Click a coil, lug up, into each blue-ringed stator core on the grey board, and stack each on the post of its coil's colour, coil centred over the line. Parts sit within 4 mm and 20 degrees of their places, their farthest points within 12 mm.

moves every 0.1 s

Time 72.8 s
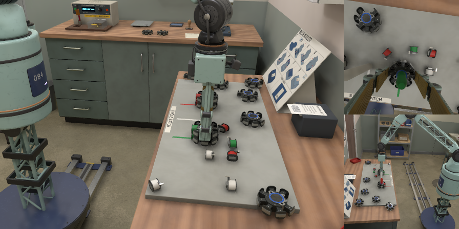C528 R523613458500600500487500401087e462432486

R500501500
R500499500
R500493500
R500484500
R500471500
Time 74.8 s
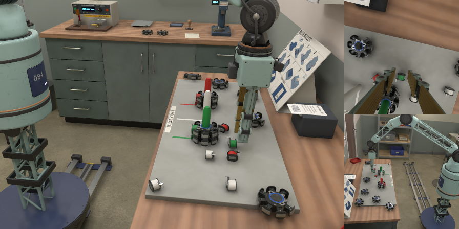C528 R550611447499600501496501400043e470448483

hold
hold
R500505500
R500509500
R500515500
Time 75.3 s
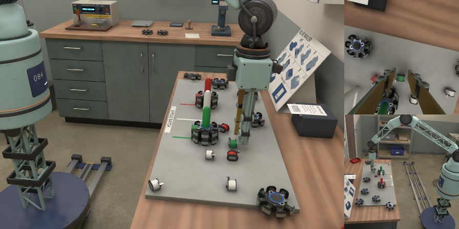C528 R549613447500600500496500400043e470449483

R500518500
R500515500
R500508500500500499460
R499502500500500499460
R500501500500500500460
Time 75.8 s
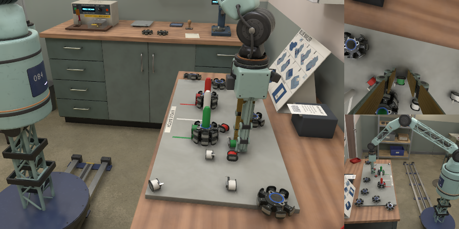C528 R549619447500600500496500400035e472453482

R500501500500500500465
hold
hold
R500499500
R501495501
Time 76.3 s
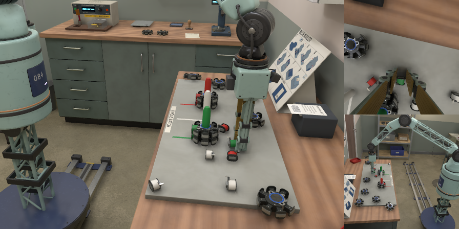C528 R549619447500600500496500400030e472453482

R502489503
R507480509
R514474516501501501500
R523479526502501502500
R531489535503500502500
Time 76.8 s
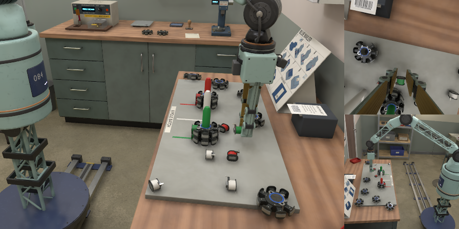C528 R555609453500600502495502400030e472449487

R536498541503500502500
R539499545503500501500
R539501545504500500500
R538501544504500499500
R533503539504500499500
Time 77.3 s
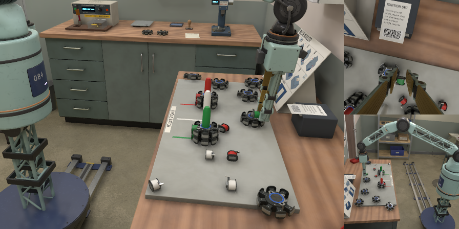C528 R575609476496600507495506400030e482462499

R528505532503500499500
R519509521503501499500
R511509512
R505506505
hold
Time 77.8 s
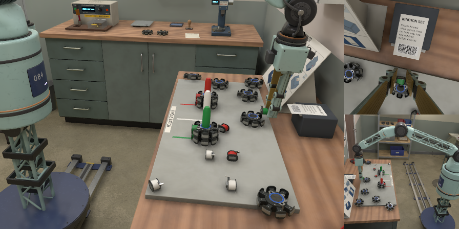C528 R584612487496599510494510401030e487471504

hold
hold
R499505500504500500500
R498509499507500500500
R497509498508500499500
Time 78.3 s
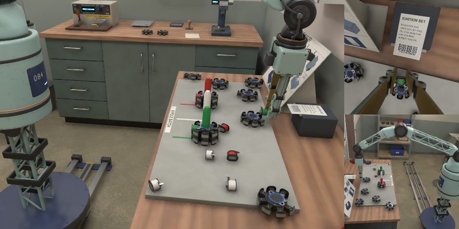C528 R584614487496599514494514401030e487473502

R496505499506500499500
R496503499
R499504499501500500500
R500503498
R499501497
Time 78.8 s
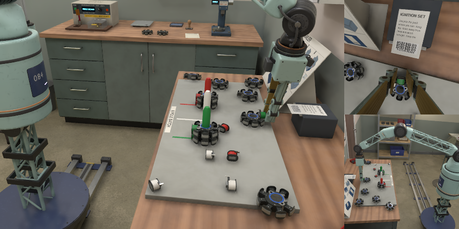C528 R583616486497598520494520402030e487475498

R499501498497500500500
R499501499494500500500
R500501500491500501500
R500501501489500501500
R500503501489500500500
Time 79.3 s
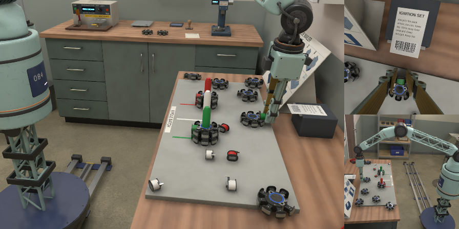C528 R582616485497599510494510401030e487472503

R499504501491499499500
R499505501494500498500
R500505501497500497500
hold
R500502500500500498510
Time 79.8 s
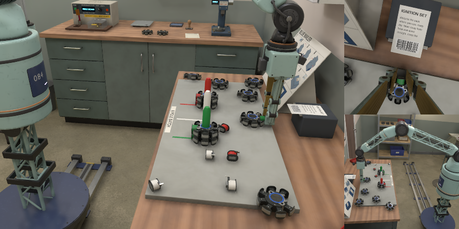C528 R582619486500600500495500400030e487468508

R500500500500500499509
hold
hold
R500499500
R500494500
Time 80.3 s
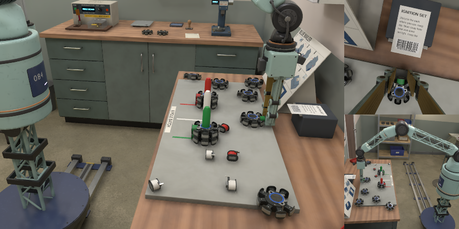C528 R582619486501600500495500400039e487467508

R500489500500500501500
R500485500
R500485500500500501460
R495490500
R491497501
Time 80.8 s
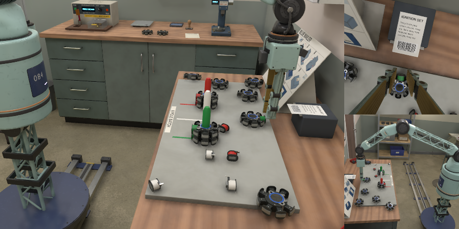C528 R582612486500600500495500400029e485463508

R488502501
R489503500
R493504500
R497507500
R497511500
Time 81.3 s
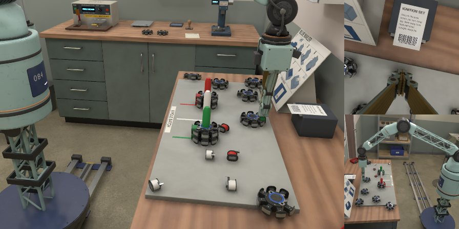C528 R577614486500600500495500400000e484460508

R496512500
R494516500
R493520500
hold
R494519500
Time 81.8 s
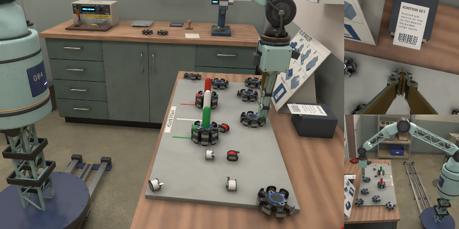C528 R577615486501600500495500400000e484460508

R497509500
R500499500
R499493500
R496490500500500500540
R490492501500500500540
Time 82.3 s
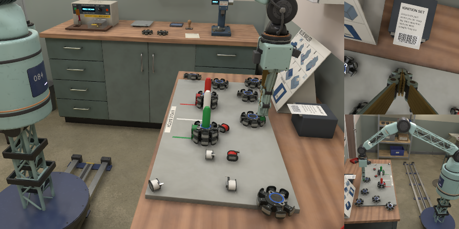C528 R576612486500600500495500400000e483458508

R485498501500500500540
R482501501500500500540
R483500501500500500540
R490500500500500501540
R497500500500500501540
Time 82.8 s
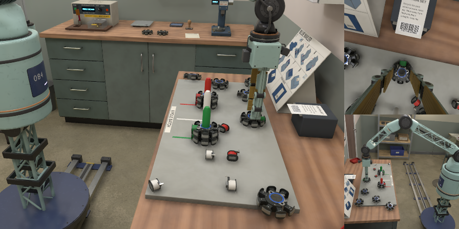C528 R568612487501600500495500400065e480451508

R500500500500500501534
hold
hold
R500504500
R500509500
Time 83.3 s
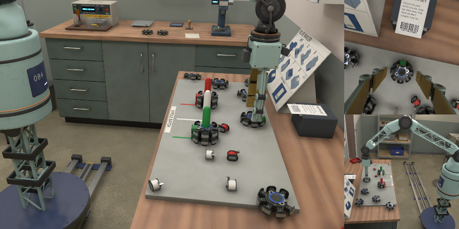C528 R568612487500600500495500400099e481452508

R500515500
R500518500
R500514500
R501508500500500499460
R500502500500500499460
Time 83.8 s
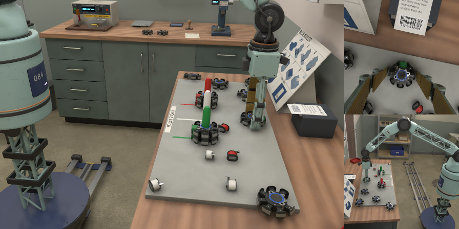C528 R568619487500600500495500400099e483457508

R500501500500500500460
hold
R500500500500500500460
R500500500500500500490
R500500500500500500490
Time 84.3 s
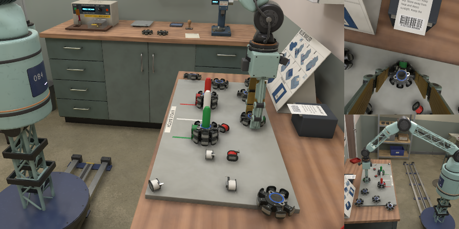C528 R568620487500600500495500400086e483457508

R500500500500500500490
R500499500
R499493500500502500500
R498484499500504500500
R494469496500511500500
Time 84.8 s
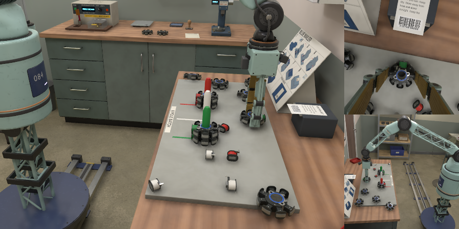C528 R568617487500600500492500400086e481454508

R490458493500520500500
R484450490501531501500
R480450487501540501500
R479457486501544502500
R479465486501544502500
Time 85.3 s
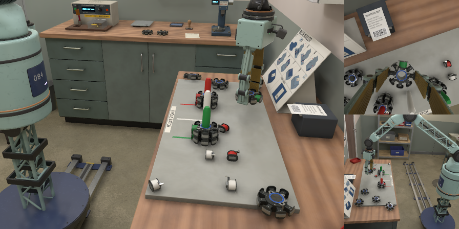C528 R560593481502600500437501423086e470434506

R479478486500544502500
R478488486500543502500
R479497486500543501500
R479499486500543501500
R479499486500543501500
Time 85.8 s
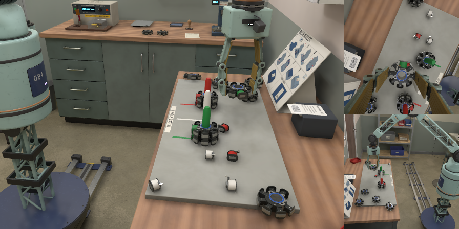C528 R548587474501600500400501493086e463425502

R479499486500543501500
R479499486500544501500
R479500486500544500500
R479500487500543501500
R479499487500543501500
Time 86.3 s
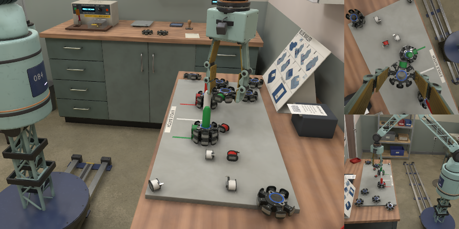C528 R537587466501600500427500568086e457420497

R479499486500543501500
R478500486500543501500
R479501486500543501500
R482502488500537501500
R486503491500528501500
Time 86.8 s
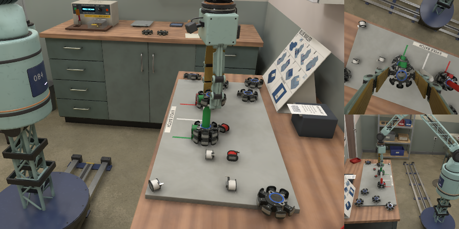C528 R526587459501600501496499600086e452417492

R491504495499517501500
R496503497499508501500
R499501499
hold
R500499500500500500500
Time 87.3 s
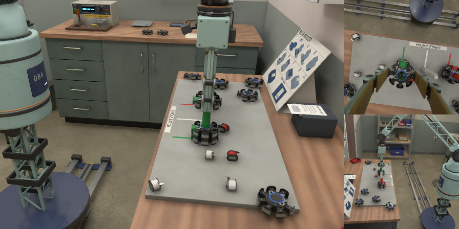C528 R523589458500600500513500599086e451417491

R500499500
R500500500
R500503500
R500506500
R501514500
R500521500
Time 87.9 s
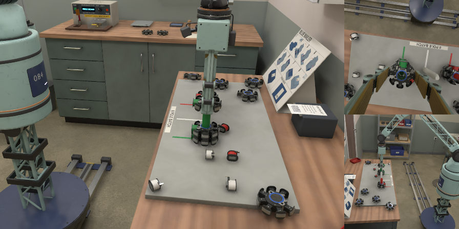C528 R524592458500600500513500599086e453419490

R500527500
R500528500
R500525500
R500520500
R500512500
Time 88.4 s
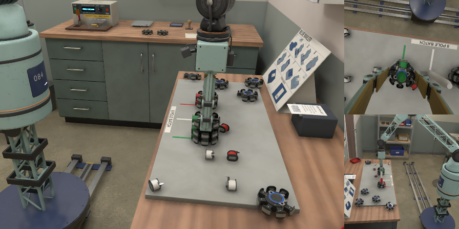C528 R524606458499600500513500599086e459427487

R500507500500500499510
R499503500500500500509
hold
hold
R500499500
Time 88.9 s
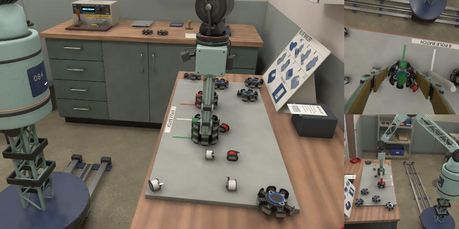C528 R523608458500600500513500599095e459429487

R500495500
R500489500
R500477500
R500467500
R500463497
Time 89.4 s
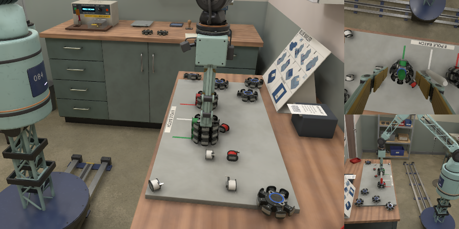C528 R524599458500600500513500599095e455423489

R498466493
R496477482
R494488471
R493497460500499500500
R491502456
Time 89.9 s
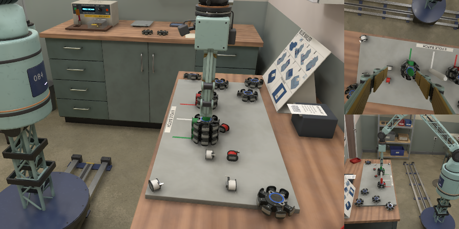C528 R521588446500600500512500599095e449418484

R492509462500499500500
R494519472
R497530485
R498537494
R500539499
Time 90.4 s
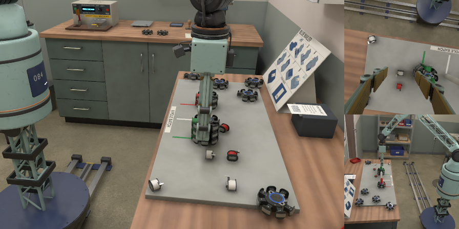C528 R518599433500600501511499599095e451427473

R500536501499500500460
R500526501499500499460
R499519501499500499460
R500509500499500499460
R499502501499500500473
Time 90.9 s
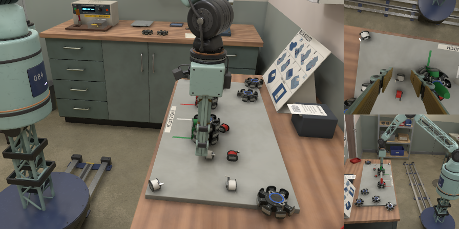C528 R518612433500600501511499599056e455435471

hold
hold
hold
hold
R501504500
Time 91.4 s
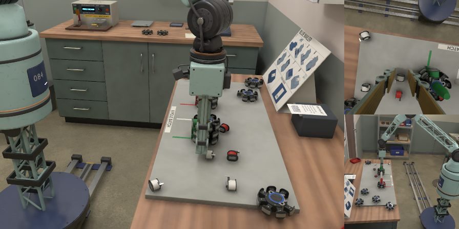C528 R518612433500600500511500599042e455435471

R502508499500499500500
R501515500
R500518500
R500514500
R500508500500500499460
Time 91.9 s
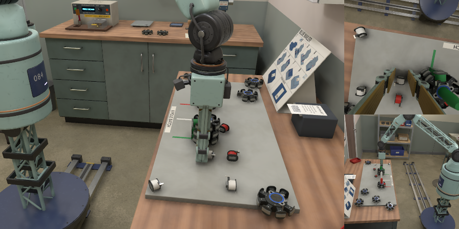C528 R519619433500600500510500599042e458440470

R500503500500500499460
R500501500500500500460
R500500500500500500464
hold
hold
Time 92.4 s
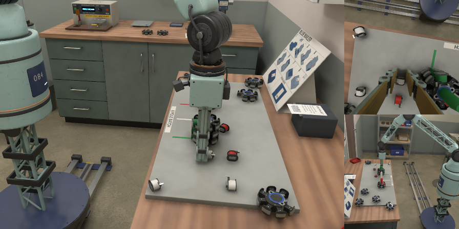C528 R519619433500600500510500599030e458440470

R500499500
R500493500
R500485500
R501472501
R504461503
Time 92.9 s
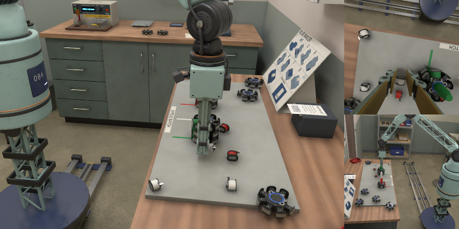C528 R519611433501600500510500599030e456436471

R513454510501499501500
R524455518501497501500
R535465529501496501500
R543475537502495501500
R546489545502494500500
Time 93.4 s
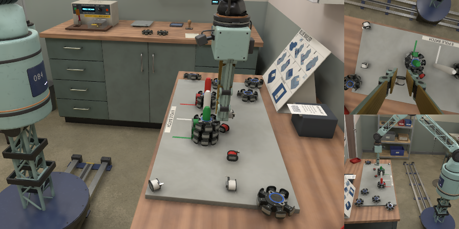C528 R535592447499600502504498600030e456427483

R545498549502493499500
R541501552502493498500
R537500553503493498500
R532501555503493498500
R528501557503493498500
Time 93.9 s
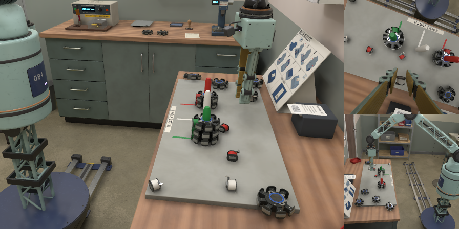C528 R555592475499600504491496600030e467433498

R523501559503494498500
R518501561503494499500
R513505562503493499500
R509511563503493499500
R505521564503494499500
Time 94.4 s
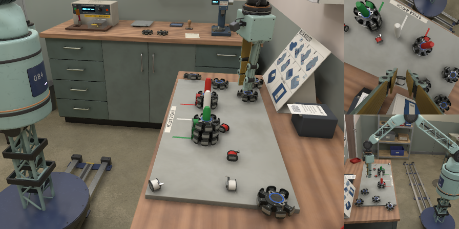C528 R563595507500600507479493598030e473435516

R501530563503494499500
R498536557503495498500
R495535549503496498500
R495526535503497499500
R496517522502498500500
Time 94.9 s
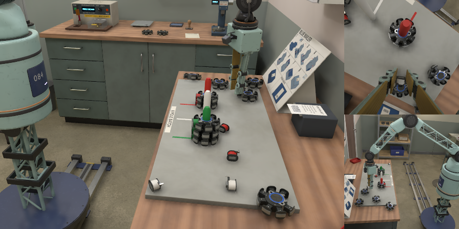C528 R562611533501600510471491595030e479441531

R498508509
hold
hold
R500500500
hold
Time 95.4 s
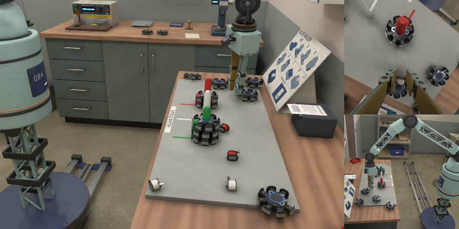C528 R561612534500599511471490595030e480443532

R501502500502499500500
R502506500505498501500
R503508500507499502500
R503507500507500502500
R503504500505500500500
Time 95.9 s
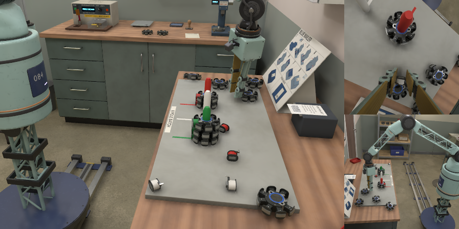C528 R563615534498598519470481594030e482448528

R502504500
R501503499
R501502498
R501501497498500500500
R501501498496500499500
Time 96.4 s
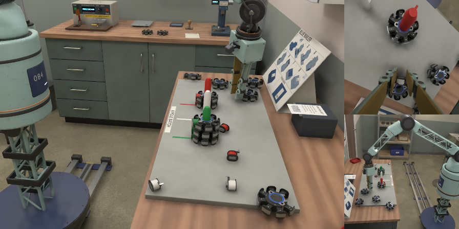C528 R563616534498598519470481594030e482449527

R501501500493500498500
R500501501490500497500
R500502501489500498500
R500503501490500499500
R500504501492500500500
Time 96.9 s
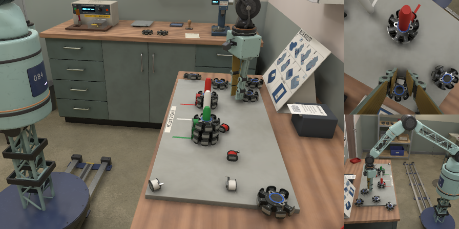C528 R564617534502600504470497595030e482446534

R500505502495500501500
R500505501497500502500
hold
R500501500500500501510
R500499500500500501509
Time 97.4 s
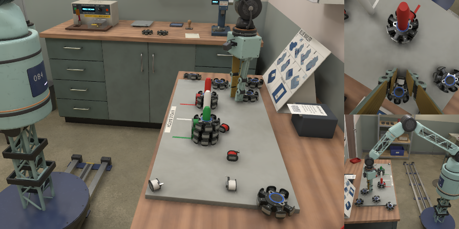C528 R563619534499600500470500595037e483449537

hold
R500500501500500500500
R500497500
R500492500500501499500
R499487500
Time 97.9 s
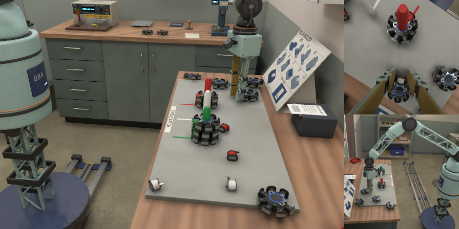C528 R563617534500600500471500596040e482448538

R499483500500501499500
R503487501500500500461
R507495502
R511501503
R511502504
